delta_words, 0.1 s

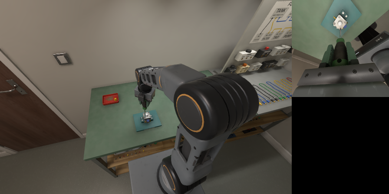R -5 481 408, 0 100 0, 91 0 -42, 31. Base. Head -15 47. Camera 715, 0 73 68, 100 0 0

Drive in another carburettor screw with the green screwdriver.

R right 1 down 4 near 1 cw 30 tipright 1 close 8
